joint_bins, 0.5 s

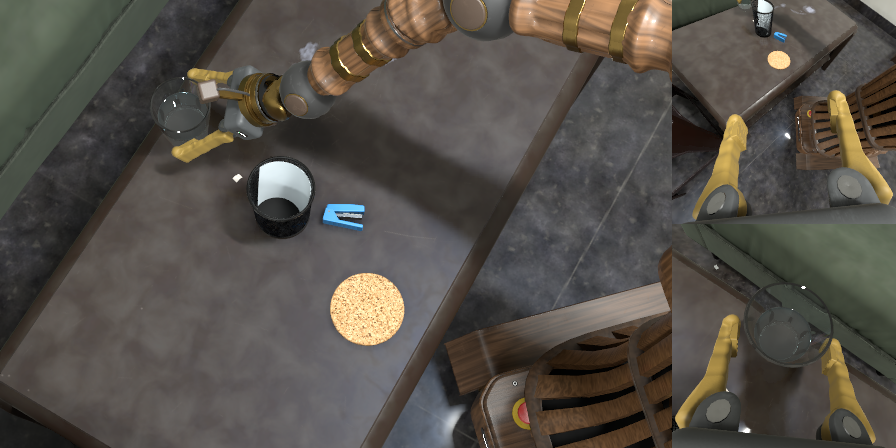R joints 69 44 44 50 -10 18 149, 587 -557 463, 70 -30 -64, -39 -92 0, 100. L joints 120 8 5 98 -122 52 -125, 445 94 671, -10 -78 -62, -92 -16 35, 100. Torso joints 172. Camera 589 71 1874, -10 -29 -95, -97 26 2

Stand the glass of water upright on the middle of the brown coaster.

102 119 170 91 118 108 112 255 128 128 128 128 128 128 128 255 128
